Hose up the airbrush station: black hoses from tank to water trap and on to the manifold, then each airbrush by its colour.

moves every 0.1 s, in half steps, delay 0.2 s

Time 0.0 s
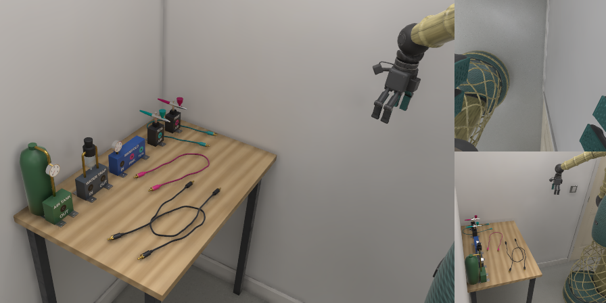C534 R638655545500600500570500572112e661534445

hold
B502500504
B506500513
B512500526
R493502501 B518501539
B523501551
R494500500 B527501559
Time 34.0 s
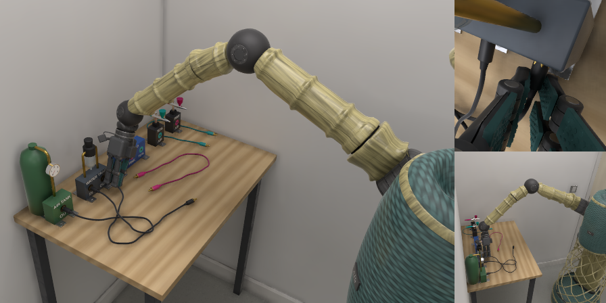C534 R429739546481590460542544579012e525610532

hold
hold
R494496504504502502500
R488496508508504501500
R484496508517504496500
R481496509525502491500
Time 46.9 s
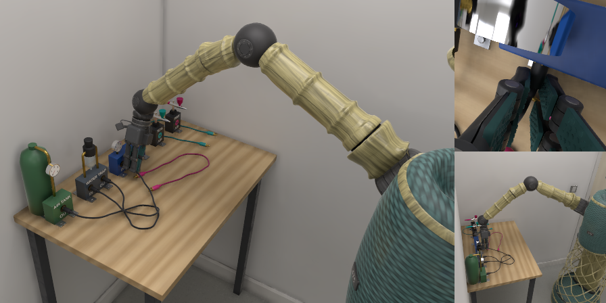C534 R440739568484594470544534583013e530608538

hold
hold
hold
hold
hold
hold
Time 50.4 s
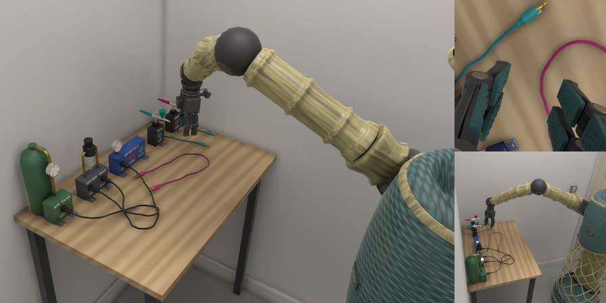C534 R486722613498600507527507404050e516603509

R524520536493554501500e497544533
R520516530495544502500
R516512520497532501500
R511506511500520500500
R503500503500508500500
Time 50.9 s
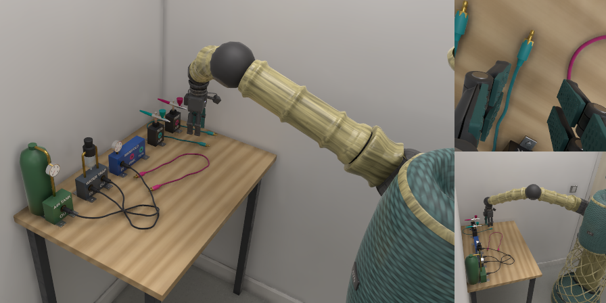C534 R493728623500600501474501403050e515615518

hold
R501498498500500500500
hold
R501502498500500500480
R500524504500498500500
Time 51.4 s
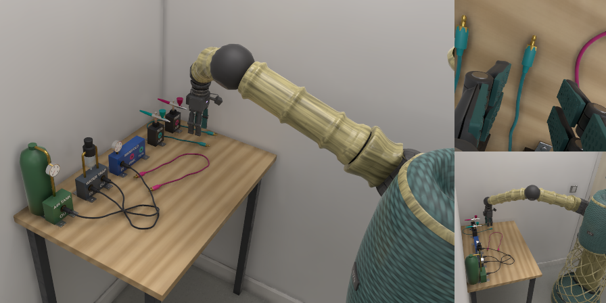C534 R494729625500600500465500406050e515617520

R500550511500496500500
R502568512
R501570509500498500500
R501552503e496536514
R503532499e496524505
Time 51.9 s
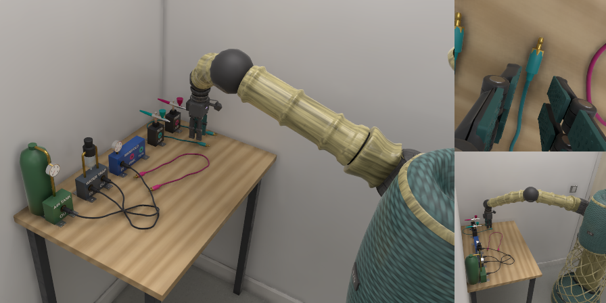C534 R494738627500600500467500406030e515623524

R499512497e499508502
R499506497e500504500
Re498506499
hold
R501506498500500500490
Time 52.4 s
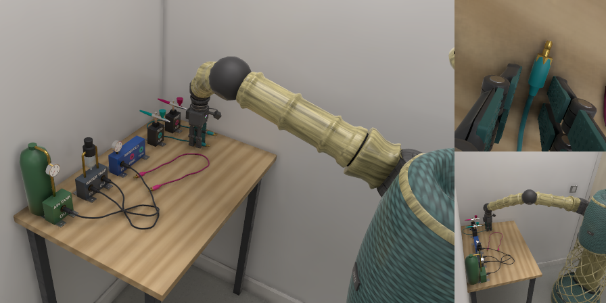C534 R494746627500600500467500406030e515628526

R500506500500500500490
R500506500500500500490
R500506500500500500481
hold
hold
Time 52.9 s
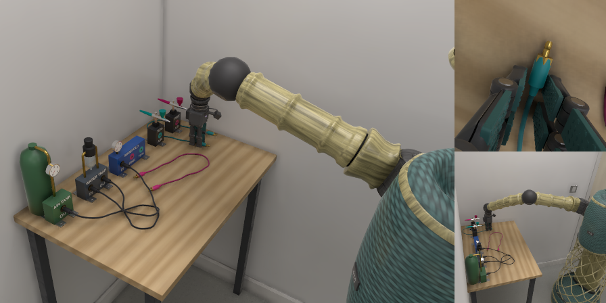C534 R494746627500600500467500406020e515628526

R502502496
R510486491
R523466486500502500500
R540446476
R557438463500502500500
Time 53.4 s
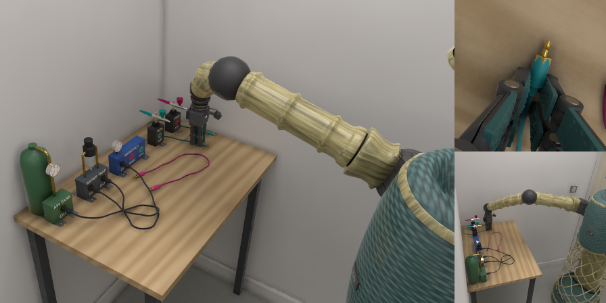C534 R495746627500600500467500406012e515627525

R567452454500502500500e506434464
R571472449e505444463
R575488445e507450468
R576492443
R577492441
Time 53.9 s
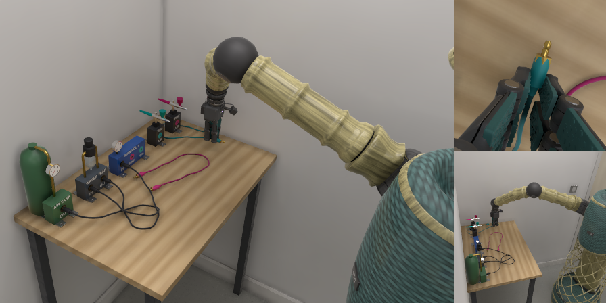C534 R510734617499600500465500406012e517610517

R574492442
R568494446
R564496451e512468486
R563496453
R561496452
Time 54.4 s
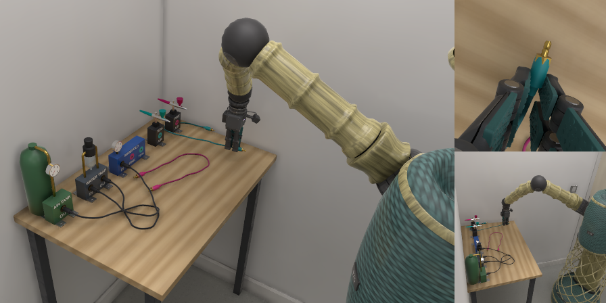C534 R530732603499600501465500406012e521596512

R559496451
R559498453
R553500455
R549500460e514478497
R546498463
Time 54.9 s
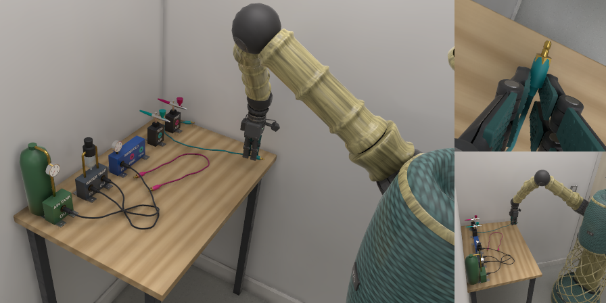C534 R547732590499600500465500406012e527586510

R543498464
R534500471
R524500480
R511500489
hold
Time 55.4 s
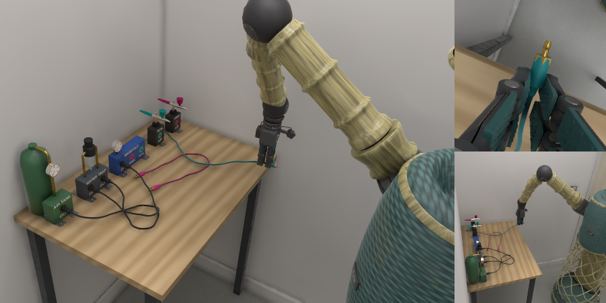C534 R559732581500600500465500406012e532580511

hold
hold
R509476499500492500500
R515450500500480500500
R520424500500470500500e527452466
